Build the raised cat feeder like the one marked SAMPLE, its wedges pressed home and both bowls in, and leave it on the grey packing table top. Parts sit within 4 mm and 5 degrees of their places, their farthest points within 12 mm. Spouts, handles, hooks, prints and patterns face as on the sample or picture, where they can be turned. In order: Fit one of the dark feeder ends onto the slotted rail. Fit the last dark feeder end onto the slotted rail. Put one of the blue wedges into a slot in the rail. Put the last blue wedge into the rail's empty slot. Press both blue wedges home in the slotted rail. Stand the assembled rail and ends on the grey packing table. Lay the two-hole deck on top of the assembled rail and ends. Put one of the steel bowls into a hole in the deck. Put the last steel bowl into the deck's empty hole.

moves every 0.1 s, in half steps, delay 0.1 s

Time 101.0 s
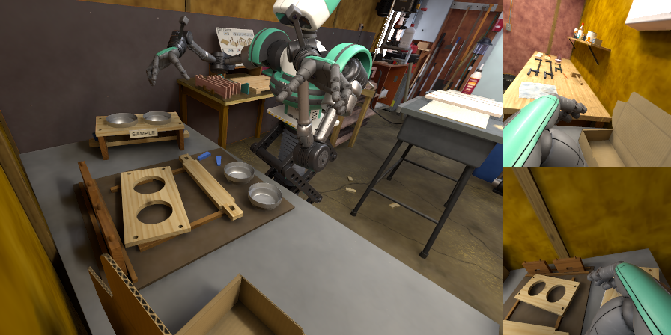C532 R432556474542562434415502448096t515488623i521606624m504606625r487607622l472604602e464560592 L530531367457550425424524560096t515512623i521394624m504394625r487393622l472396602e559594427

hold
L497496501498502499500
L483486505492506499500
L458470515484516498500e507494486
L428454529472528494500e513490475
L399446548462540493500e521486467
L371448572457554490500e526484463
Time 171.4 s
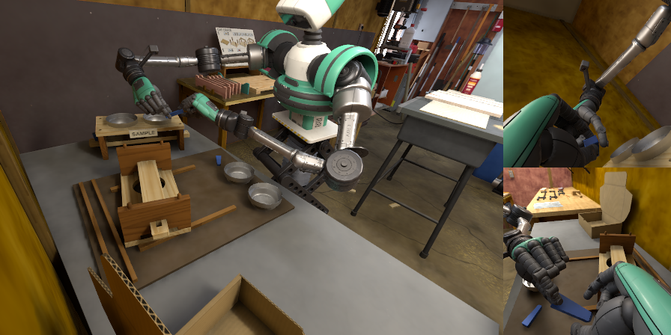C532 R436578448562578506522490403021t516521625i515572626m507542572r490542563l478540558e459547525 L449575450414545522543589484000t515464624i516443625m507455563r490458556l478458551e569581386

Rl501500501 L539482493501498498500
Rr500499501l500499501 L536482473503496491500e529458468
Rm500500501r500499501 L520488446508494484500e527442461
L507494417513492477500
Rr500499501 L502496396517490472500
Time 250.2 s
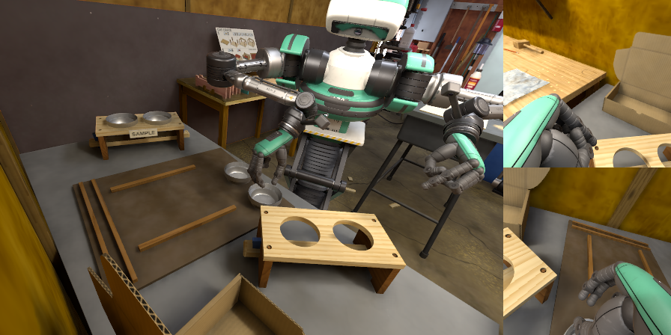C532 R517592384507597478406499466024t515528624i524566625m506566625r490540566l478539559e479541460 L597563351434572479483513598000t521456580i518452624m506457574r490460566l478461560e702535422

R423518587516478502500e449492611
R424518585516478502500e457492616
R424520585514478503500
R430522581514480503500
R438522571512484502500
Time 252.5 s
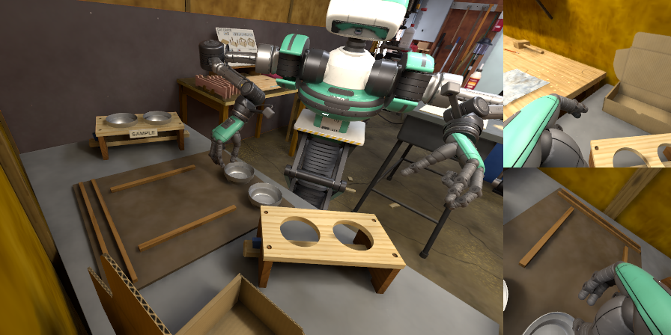C532 R489600416507600498418505442025t515527624i524567626m506567625r490540566l478539559e465539506 L597563351434572479483513598096t515512623i524394624m506394625r490460566l478462560e702535422

R500514500 Lt500490501i500511501m500511500
R502528501 Lt500488501i500512501m500511500
R502546501 Lt500488500i500511500m500512500
R501554503 Lt500489500i500511500m500512500
R500548500 Lt500488500i500510500m500512500
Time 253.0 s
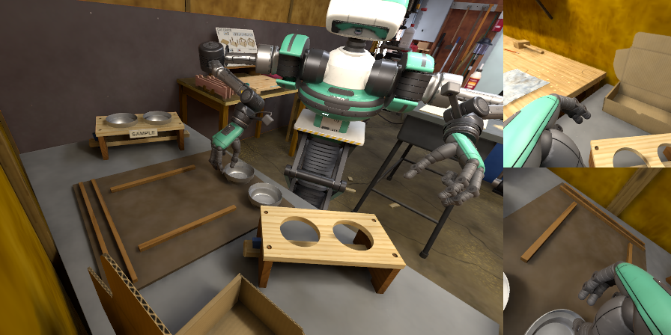C532 R490607416507600499418505442025t515527624i524567626m506567625r490540566l478539559e465540505 L597563351434572479483513598073t515497624i524410626m506409625r490460566l478462560e702535422

R500532500 Lt500487500i500511500m500512500
R502516501 Lt500489500i500511500m500512500
Lt500490500i500512500m500512500
Lt500491500i500511500m500511500
Rt500503500i500495500m500496500 Lt500492500i500506500m500506500
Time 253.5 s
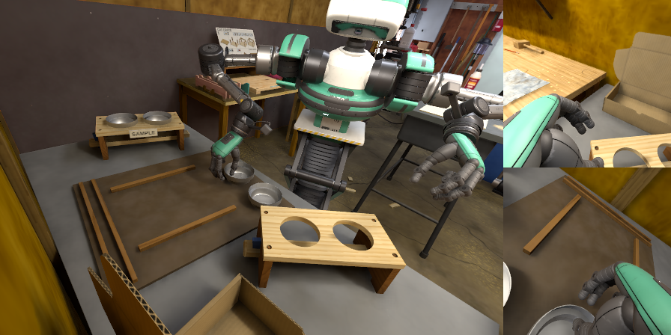C532 R490613416507600498418505442025t515527624i524567626m506567625r490540566l478539559e465542504 L597563351434572479483513598037t515480625i524428626m506428626r490460566l478462560e702535422

Rt500504500i500494500m500495500 Lt500497500i500504500m500504500
Ri500493500m500495500 Lt500501500
Rt500504501i500493500m500495500 Lt500495499i500504499m500503499r500500499l501499499
Rt500503500i500493499m500495500 Lt500498500i500500499m501500500r501500500l501499500
Rt500504500i500493499m500495500 Lt500498500i500499500m500499500r501500500
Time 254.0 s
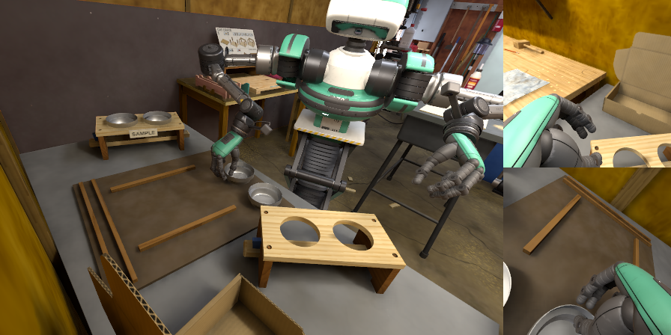C532 R490613416507600498418505442013t515531625i524558626m506560625r490540566l478539559e465542504 L597563351434572479483513598024t515473624i524435625m506434625r490460566l479461559e702535422

Rt500505500i500494500m500495500 Lm500499500r500500501
Rm500495500 Lr499500500
Rt500505500m500495500
Rt500505500m500496500
Rt500503499i499497499m500499499
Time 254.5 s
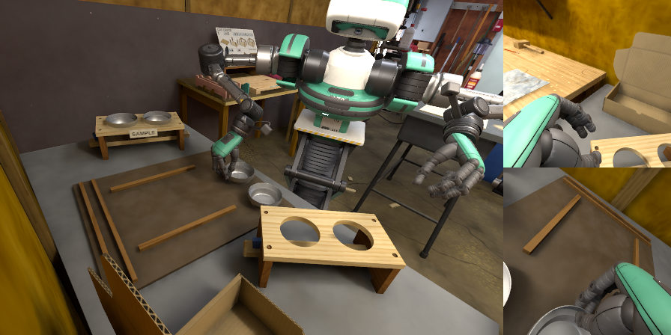C532 R490613416507600498418505442000t515537625i524552626m506553626r490540566l478539559e465542504 L597563351434572479483513598025t515473624i524433626m506434625r490460566l479461560e702535422

Rt500509497i498494498m500497498r500500499l501500499
R500498500t501515494i497491496m500494496r500500497l501500497
R500488500t502517493i497490496m499493496
R500474500t502517493i497490496m499492496r500500497l501500497
R498458499r500500497l500500498
R502448494t502517494m500493497l500500498
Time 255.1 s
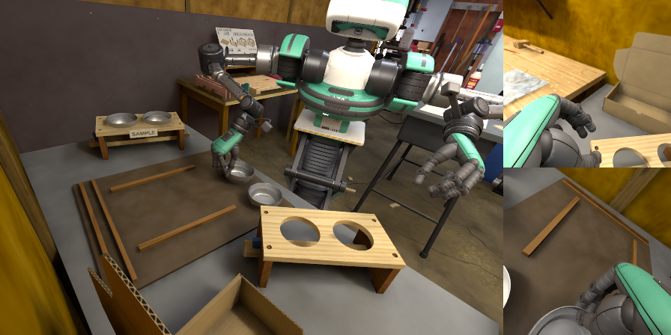C532 R490610416507600498418505442000t515538624i523550626m506551624r490540562l479539556e465542504 L597563351434572479483513598025t515473624i524433626m506434625r490460566l479461560e702535422

R508448477500502500500i498490496m500494497r500500497l500500498e500486477
R520454458e500484449
R529462432503506499500r500501497l500501498e503488416
R538468414503508497500
R542468403501510496500
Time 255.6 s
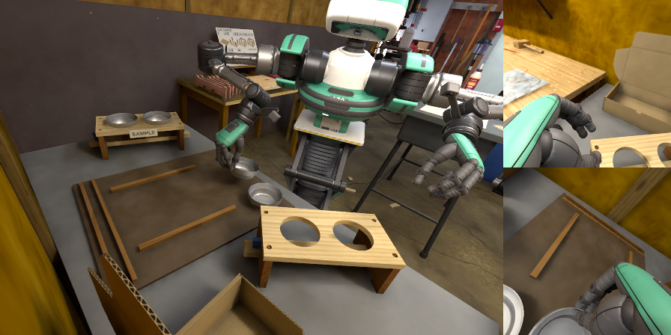C532 R494599407508600499417506445000t515538624i523549625m506551625r490540558l479540553e465539496 L597563351434572479483513598025t515473624i524433626m506434625r490460566l479461560e702535422

R544468403501510498500i498492497r500501499l500501499
R544466403501510498500
R544466403501508498500
R542468403501508496500t503518493r499501499l500501499
R542468403501510496500e562486408
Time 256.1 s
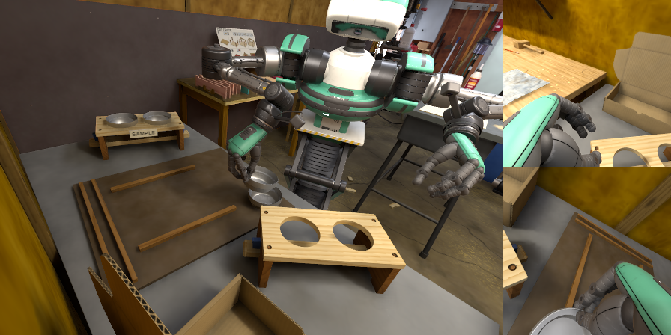C532 R505590382510599500413509452000t515538624i524549625m506551625r490541557l478541552e473538468 L597563351434572479483513598025t515473624i524433626m506434625r490460566l479461560e702535422

R543468401501510498500e568482412
R544466403499510497500
R544470403499508497500
R542468404499508497500
R541468406501508498500
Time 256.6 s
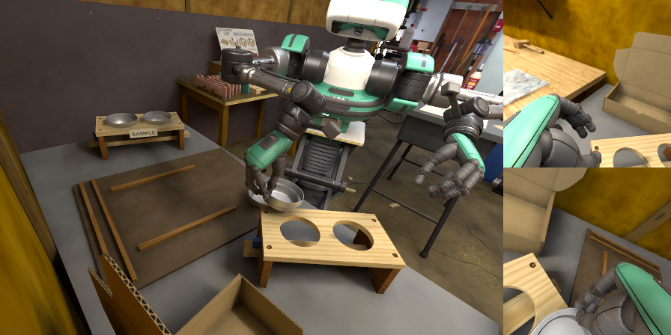C532 R516583357513599500410512459000t515538624i524549625m506551625r490542556l478542551e492535446 L597563351434572479483513598025t515473624i524433626m506434625r490460566l479461560e702535422

R535474417501508498500
R528492436498506499500
R518510458498504499500
R506524479
R500524494
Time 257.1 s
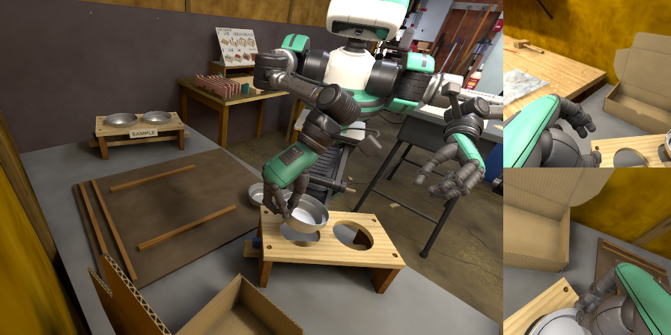C532 R524581341515599501408514464000t515538624i524549625m506551625r490542556l478542551e516533433 L598563351434572479483513598025t515473624i524433626m506434625r490460566l479461560e702535422

R498516499
hold
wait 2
Rt504519493r500501499
hold
L500498500
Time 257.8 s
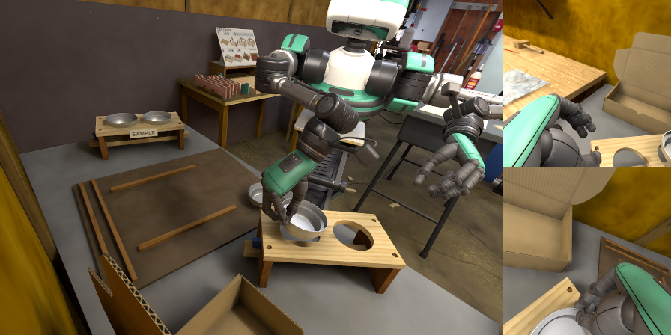C532 R523584340515599500408514464000t515538624i524549625m506551625r490542556l478542551e517535433 L597563351434572479483513598025t515473624i524433626m506434625r490460566l479461560e702535422

hold
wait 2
R500502500501500496500
R501506498503500492500
R501514498506500489500
R501520498506500489500
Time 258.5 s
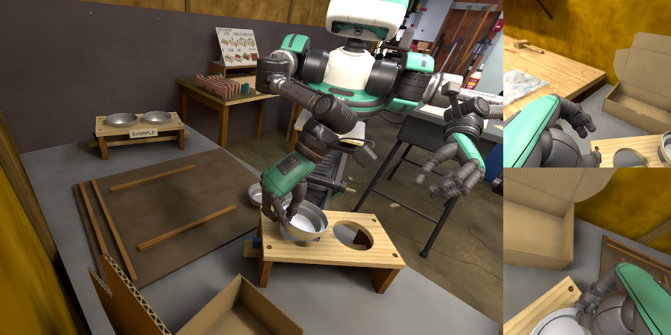C532 R524585340518598501408517464000t515538624i524549625m506551625r490543556l478542551e518535432 L597563351434572479483513598025t515473624i524433626m506434625r490460566l479461560e702535422

R501524498
R503522499
R500520500
R499522502
R499520502m499495498
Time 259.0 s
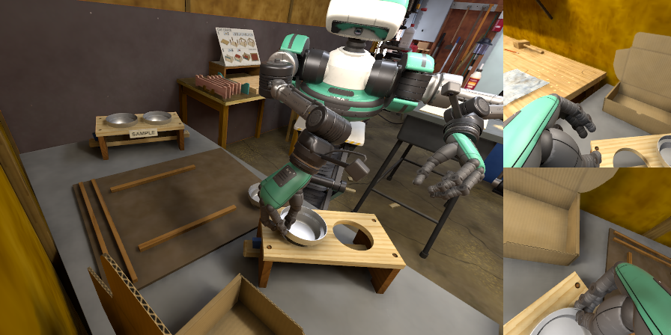C532 R524590340521598504409521464000t515538624i524549625m506551625r490543556l478542551e520538432 L597563351434572479483513598025t515473624i524433626m506434625r490460566l479461560e702535422

R500514500t503515495i498494498m499496499 L499500502
R500506500t501505498i499498499m500498499 L492502505501498498500
Rt500499500i500501500m501500499 L481508510504496495500
Rt500499500m501501499 L461518518505496491500
Rt500499500i500503501m500502500 L444526526507494486500
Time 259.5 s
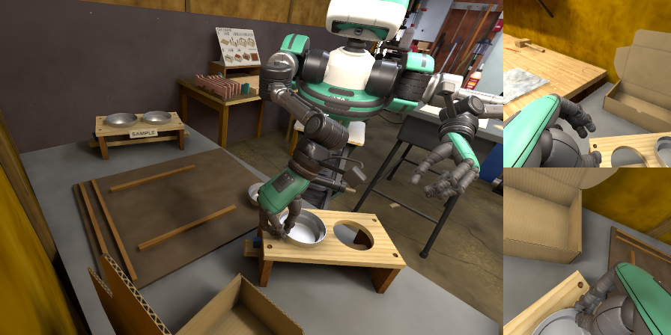C532 R524593340521598503409521464000t514535625i523549625m507552625r490543556l478542551e520540432 L595564352436574479482512598025t515473624i524433626m506434625r490460566l479461560e701535420

Rt501499499i501507501m500503500 L426536534511492481500e430486423
R500498500t501496499i501510500m500506500r500499501l500499501e500492500 L415540539512490479500e406482414
R498486499t501490500i501518500m500512501r500499502l500500503 L410544542513490477500e388482416
R497468501t500491500i501518499m500511501r500500505l500499504 L408542541513490477500
R495452502t500496500i500510499r500499504l501498506 L409546543513490477500
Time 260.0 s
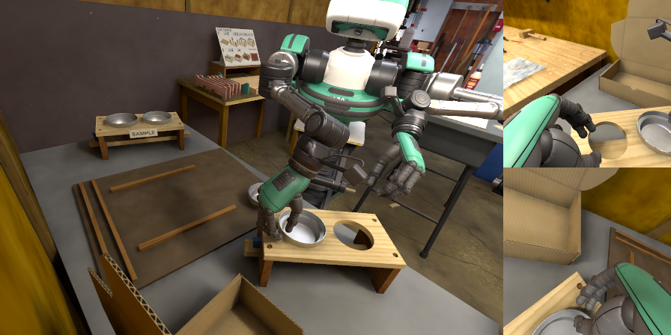C532 R524591340521598503409521465018t515529624i524562626m507561625r490542557l478542553e520538432 L576574361450585483476505597025t515473624i524433626m506434625r490460566l479461560e682532402

R486436503496500499500m500503500r500498507 L410544542513490477500
R457434506490500498500i499499500r500499505l500499502 L410544542513490477500e363500462
R428442512482500496500r500500504l500500502 L408544541513490477500e360500476
R403448515479500494500r500500502 L408544543512490479500e359506491
R396448517475500493500 L406542542512490479500e360514504
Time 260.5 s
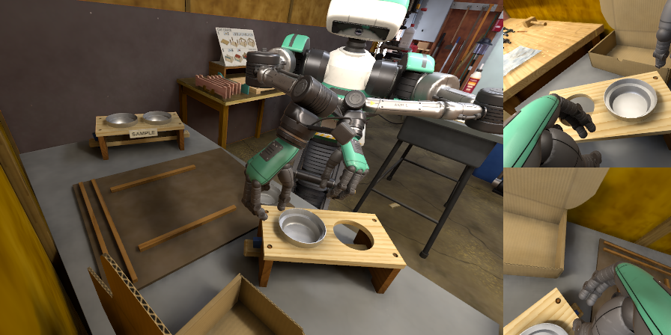C532 R514577341523597495409520463025t515527624i523567625m507566625r490541565l478540558e510533435 L554586371470595490468500595025t515473624i524433626m506434625r490460566l479461560e648531390

R403450515477498494500 L408544541512490479500e364520516
R414456513479498494500l501499501 L413544540512492479500e368524528
R439468510484500496500 L420540537511492481500e384524536
R461480507490500498500 L431532530510492484500
R484492503 L451524523506494489500
